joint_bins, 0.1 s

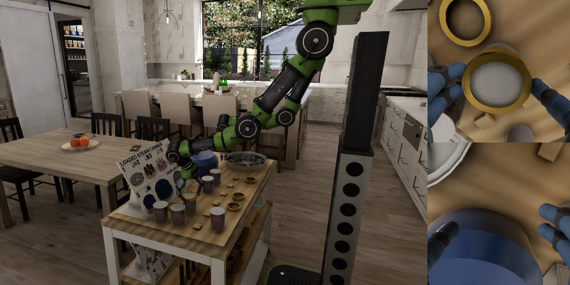R joints -7 15 73 -38 -76 -104, 580 -221 939, -1 1 -100, -46 89 2, 84, tips 0 -51 145, 12 50 147, -12 50 147. L joints 9 29 45 23 -104 38, 565 257 901, 3 2 -100, -67 -74 -4, 64, tips 0 40 145, 12 -41 147, -12 -42 147. Torso joints 828. Base. Camera 17 1293 1516, 36 -88 -29, -92 -38 0

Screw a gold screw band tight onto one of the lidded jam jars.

128 128 128 128 128 128 170 128 128 128 128 128 128 128 128 128 123 131 122 104 125 91 100 128 128 128 128 128 128 128 128 128 128 128 128 128
